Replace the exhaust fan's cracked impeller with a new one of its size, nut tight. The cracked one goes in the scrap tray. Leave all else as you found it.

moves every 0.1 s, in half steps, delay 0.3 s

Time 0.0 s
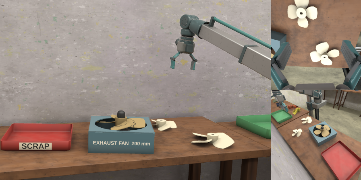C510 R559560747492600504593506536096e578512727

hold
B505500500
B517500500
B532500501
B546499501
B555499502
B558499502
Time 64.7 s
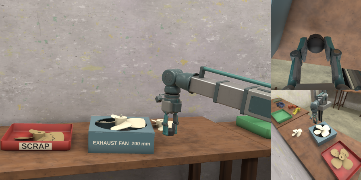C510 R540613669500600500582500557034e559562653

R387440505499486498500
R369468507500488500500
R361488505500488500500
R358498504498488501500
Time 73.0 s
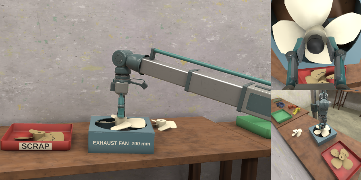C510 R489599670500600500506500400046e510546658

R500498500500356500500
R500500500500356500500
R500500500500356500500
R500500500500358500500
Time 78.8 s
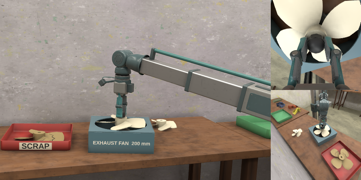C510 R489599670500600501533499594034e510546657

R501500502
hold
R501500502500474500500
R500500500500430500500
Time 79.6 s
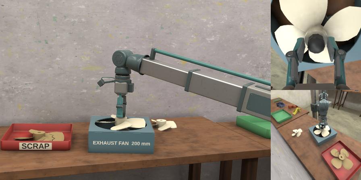C510 R489599670500600500503500600046e510546658

R500500500500356500500
R500500500500356500500
R500500500500356500500
R500500500500358500500
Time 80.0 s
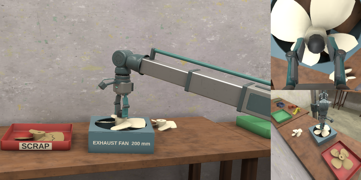C510 R489599670500600500436500577046e510546658

R500500500500358500500
R500500500500358500500
R500500500500356500500
R500500500500356500500
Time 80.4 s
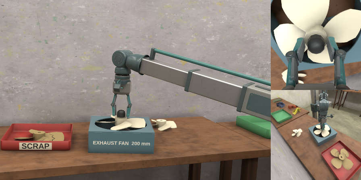C510 R489599670500600500400500504046e510546658

R500500500500356500500
R500500500500356500500
R500500500500358500500
R500500500500358500500
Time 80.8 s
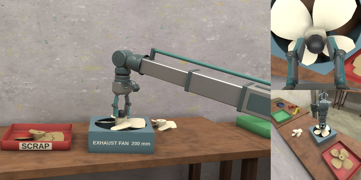C510 R489599670500600500430500429046e510547658

R500500500500358500500
R500500500500356500500
R500500500500356500500
R500500500500356500500
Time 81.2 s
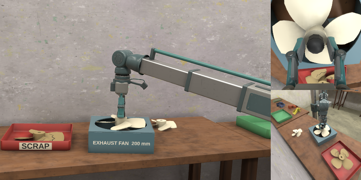C510 R489599670500600500506500400046e510547658

R500500500500358500500
R500500500500358500500
R500500500500356500500
R500500500500356500500
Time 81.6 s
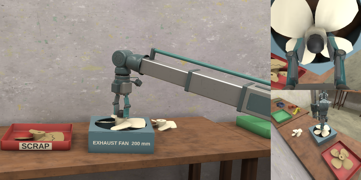C510 R489599670500600500584500446046e510547658

R500500500500356500500
R500500500500358500500
R500500500500382500500
R500500500500426500500
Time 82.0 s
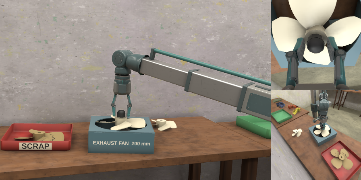C510 R489599670500600500596500526046e510547658

hold
hold
R500500500500498500460
R500500500500500500460
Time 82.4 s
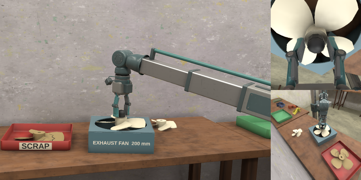C510 R489599670500600500571500571046e510547658

R500500500500500500460
R500500500500502500460
hold
hold
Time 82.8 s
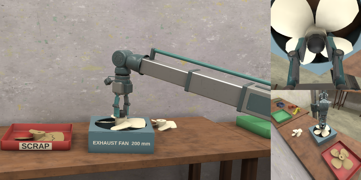C510 R489599670500600500569500572033e510547658

hold
hold
R500500500500546500500
R500500500500592500500
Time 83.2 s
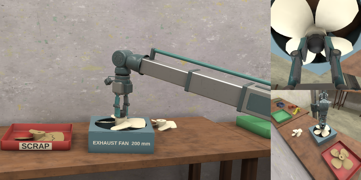C510 R489599670500600500570500571033e510547658

R500500500500628500500
R500500500500640500500
R500500500500642500500
R500500500500644500500
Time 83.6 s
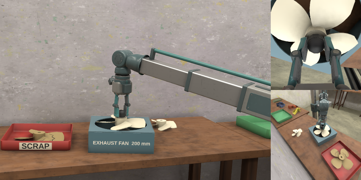C510 R489599670500600500588500547032e510547658

R500500500500642500500
R500500500500644500500
R502500499500644500500
R502500499500644500500
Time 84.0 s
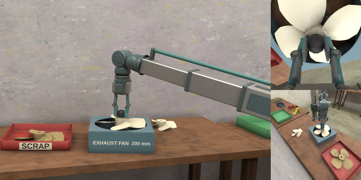C510 R489599670500600500594500467032e510547658

R502500499500642500500
R502500499500642500500
R502500499500644500500
R502500499500644500500
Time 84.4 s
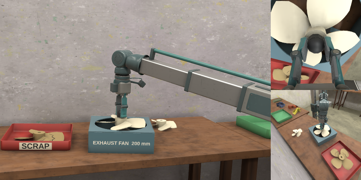C510 R489599671500600500539500408032e510547658

R502500499500644500500
R502500499500642500500
R501500497500642500500
R501500497500644500500
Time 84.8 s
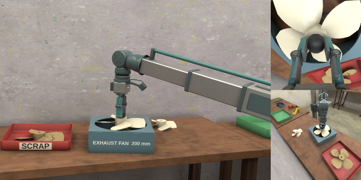C510 R489599671500600500448500414032e510547658

R501500497500644500500
R501500497500644500500
R501500497499642498500
R501500497499642498500
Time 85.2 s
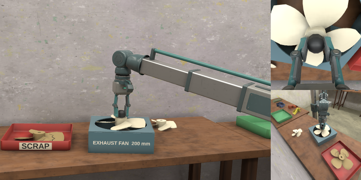C510 R489599671500600500404499471032e510547658

R501500497499644498500
R501500497499644498500
R501500497499644498500
R499500498500642500500
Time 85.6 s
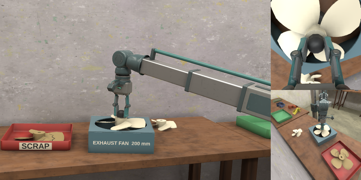C510 R489599671500600500414499551032e510547658

R499500498498642501500
R499500498498636501500
R499500498498598501500
hold
